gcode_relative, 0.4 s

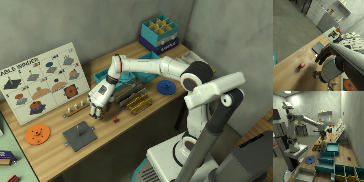R 435 322 830, 3 3 -100, -38 93 1, 37, tips 21 37 177, 34 95 178, 9 95 178, -14 57 94, -31 55 85. Base. Camera -264 582 1913, 54 -35 -77, -47 -88 7

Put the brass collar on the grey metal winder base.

G91 G1 X29.7 Y-6.6 Z-5.5 A-1.0 B1.9 C-4.9 S37.3
